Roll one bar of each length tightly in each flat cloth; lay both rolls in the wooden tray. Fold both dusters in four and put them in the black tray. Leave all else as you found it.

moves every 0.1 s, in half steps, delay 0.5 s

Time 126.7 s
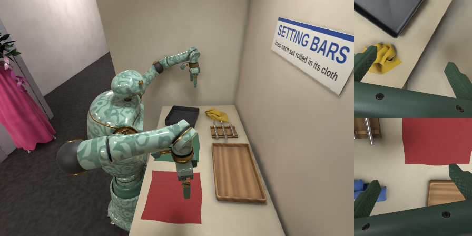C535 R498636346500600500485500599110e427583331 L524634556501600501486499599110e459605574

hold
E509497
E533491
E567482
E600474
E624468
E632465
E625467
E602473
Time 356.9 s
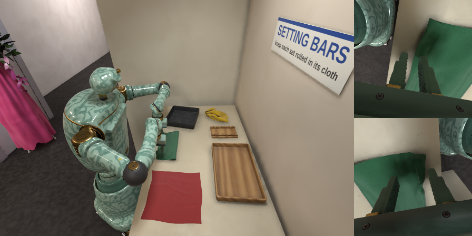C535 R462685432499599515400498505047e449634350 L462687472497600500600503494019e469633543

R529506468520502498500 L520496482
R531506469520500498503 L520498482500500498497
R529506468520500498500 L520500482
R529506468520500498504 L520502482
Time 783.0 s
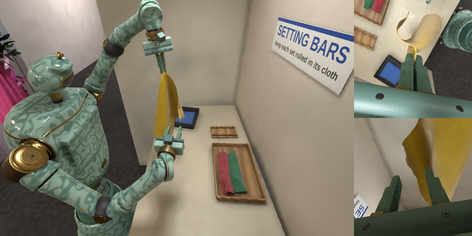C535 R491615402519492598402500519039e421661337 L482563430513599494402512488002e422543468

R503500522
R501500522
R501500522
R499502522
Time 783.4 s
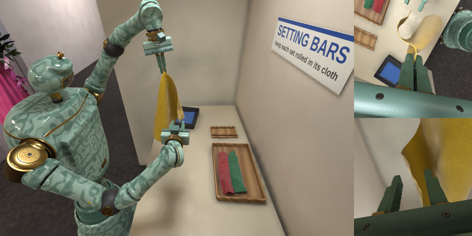C535 R495614412509509599400500509036e431649339 L482563430513599494402512488002e422543468

R499500514
R500500504500500500497
hold
hold
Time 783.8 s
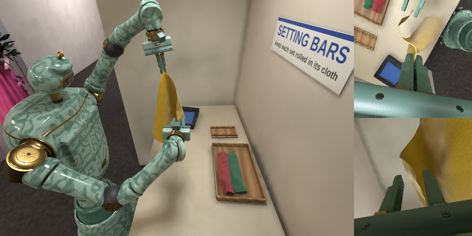C535 R495615417509509599400501509032e432648342 L482563430513599494402512488002e422543468

R498498500
hold
hold
hold
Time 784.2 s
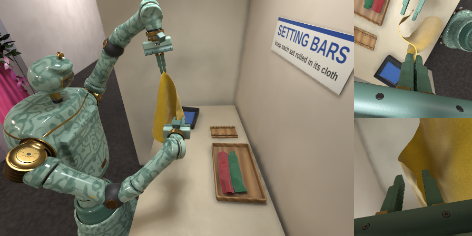C535 R496615419509509599400501509029e432648343 L482563430513599494402512488002e422543468

R498498500500500500492
hold
R498498500500500500493
R500500500
R500500500500500500493e499502508
hold
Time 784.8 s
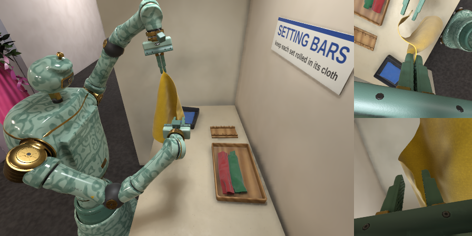C535 R495615419509509599400501509029e432648343 L482563430513599494402512488002e422543468

R498498500500500500497
hold
R498498500500500500497
hold
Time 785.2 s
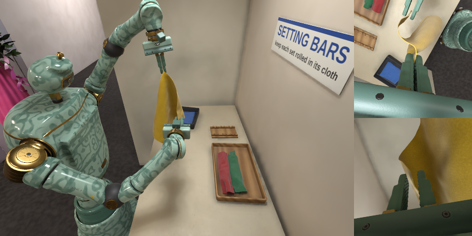C535 R495615419509509599400500509016e432648343 L482563430513599494402512488002e422543468

hold
hold
hold
hold
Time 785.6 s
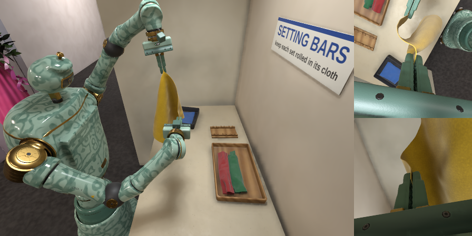C535 R496615419509509599400500509002e432648344 L482563430513599494402512488002e422543468

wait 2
R493494488492504495500 L496502502500502498500
R489490479481508491500 L494506504502502496500
R484486475477512489500 L494506504502504494500
R484484475477512489500 L494506502501504492500
R486486473477510487500 L496506504501504492500
R488486473477510487500 L496508504502504494500
R486486473477510489500 L494508504502504494500
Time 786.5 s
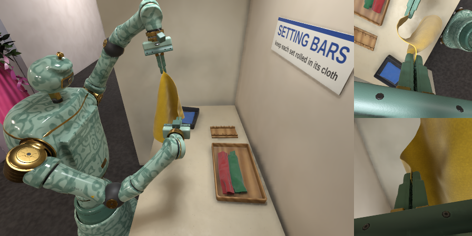C535 R495614418511511599401502510002e432648343 L482563430513599494402512488002e422543469

R486486473477510489500 L494506502502504494500
R486484473475510488500 L494506504502504494500
R486484473475512488500 L494508504504504494500
R486484473477512489500 L496506504504504494500
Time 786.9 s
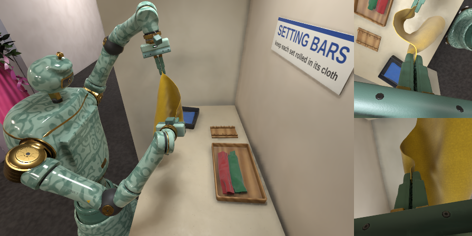C535 R492612412520526594402512518002e433646335 L481565431518598495402518491002e421542474

R486484473477510489500 L496506504502502494500
R486484473477510489500 L494508504502502494500
R486484471477510489500e505468478 L494508504502504494500
R486484471477510489500 L494506504502504494500
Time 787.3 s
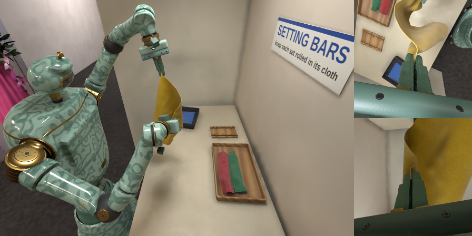C535 R489609406532541586406526523002e434639326 L480567432523597496403522494002e419542479

R486484471477512487500 L496506502501504492500
R486482473477512487500 L496508502501504492500
R484482473477510489500 L496508504504504494500
R484480473475510492500 L496508504502504494500
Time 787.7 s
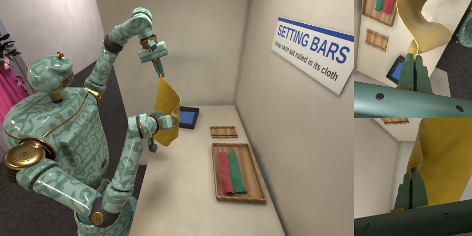C535 R487606401541550576410536525002e435633321 L480569432527596498404526496002e418541482

R486480473475510492500 L494510504502502494500
R484480473476510496500 L494514504501502492500
R482482473474510500500 L492518505501502492500
R480480473474508502500 L492520505499502490500
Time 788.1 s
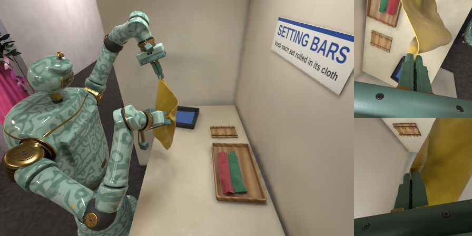C535 R485603394552557564416548526002e435626316 L479570433531595498405531499002e417542486

R482480473472508502500 L492522507499502490500e504514530
R482478473474510504500 L492522505499502490500
R482476473474510504500 L494522504499502490500
R480476473474508502500 L494520504501502492500
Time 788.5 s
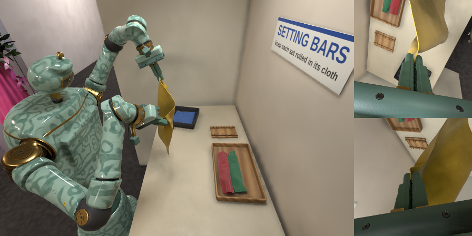C535 R482599389560564549421557523002e436615311 L478573434536593499407536502002e416542489

R480478473474508502500 L492520503501500492500
R480478473474510502500 L492522503499500490500
R482476473474510502500 L492522505499502490500
R480474475472508502500 L492522507499502490500
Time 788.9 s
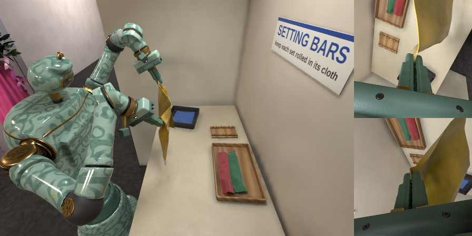C535 R478595383562572532422560517002e435600309 L477578435542591498409542503002e417544495

R482476477474508504500 L494520504499502492500
R487486485 L496512500
R495494492494502500500
hold
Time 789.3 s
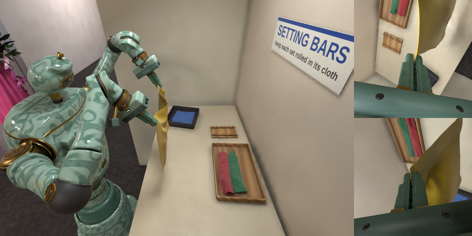C535 R475591377562577513422561511002e432586308 L476582435548588498413548504002e416546499

hold
hold
L498498502500500498500
R498500502
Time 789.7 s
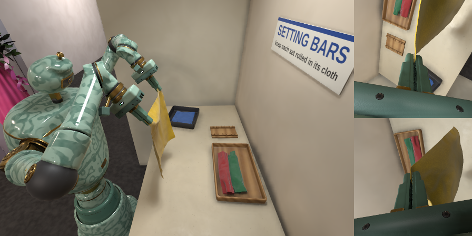C535 R471586372561579497421562505002e428575309 L475587436553585497415553505002e416548503

hold
R498500502
hold
hold
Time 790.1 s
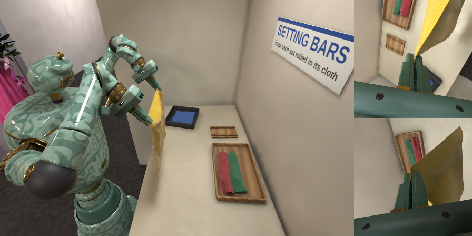C535 R471586372562579496421562505002e428574309 L475587436553585497415553505002e416548503

hold
R500502500 L500504500
R502516500e487494491 L500518500e514522501
R502532500e477492485 L502534500e522544505
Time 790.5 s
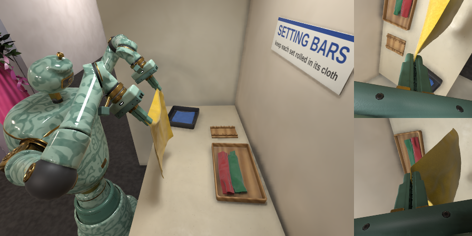C535 R471587372562579496421562505002e428574309 L475586436553585497416553505002e416548503

R502546500e479502485 L504548500500500502500e526558504
R502554500e485514487 L504554500e526560506
R500550500e491520491 L500550500e522556507
R498542500e494522494 L498544500e518550505
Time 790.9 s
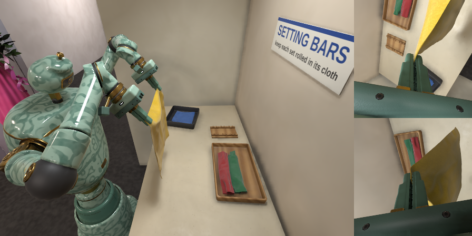C535 R471587372562579496421562505002e428574309 L475587436553585497416553505002e416548503

R496540502e496522494 L498542500e518550503
R498540500e496524496 L498538500e518548503
R498538500e496524496 L498538500e518548503
R496536500e494522496 L496536500e518548503
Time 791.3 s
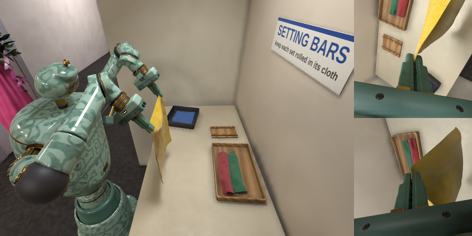C535 R472598372562579496421562505002e424576306 L476598436552585497415552505002e422562505

R496526500e492518499 L496526502e514544503
R494512502e488508499 L494512500502500498500e510528501
R494500502e490498501 Le506512500
Re494496498
